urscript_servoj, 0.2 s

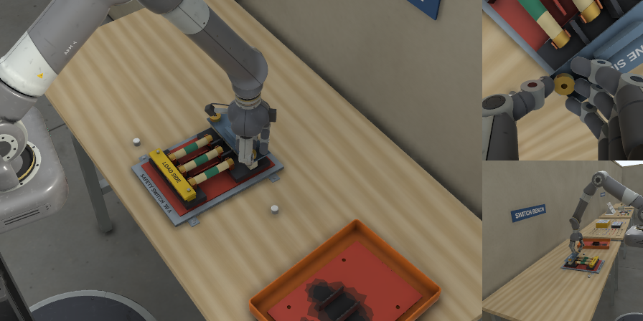R joints -8 46 -9 102 3 38 -74, 607 7 952, 0 1 -100, 57 82 1, 24, tips 0 -23 175, 30 18 176, 0 25 179, -30 16 177. Torso joints 910. Base. Camera 136 -1093 2293, 25 61 -75, 91 -41 -4
servoj([-0.1325, 0.7975, -0.1548, 1.7859, 0.0439, 0.6645, -1.2908])
rq_move(214)
set_thumb([0.000, -0.023, 0.175])
set_index([0.030, 0.018, 0.176])
set_middle([0.000, 0.025, 0.179])
set_ring([-0.030, 0.016, 0.177])
set_torso([0.910])
set_base([0.000, 0.000, 0.0000])

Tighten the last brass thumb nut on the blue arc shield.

servoj([-0.2354, 0.8118, -0.2785, 1.7883, 0.1827, 0.6849, -0.9029])
rq_move(238)
set_thumb([0.000, -0.016, 0.173])
set_index([0.030, 0.019, 0.176])
set_middle([0.000, 0.016, 0.176])
set_ring([-0.030, 0.016, 0.176])
set_base([0.000, 0.000, -0.0001])
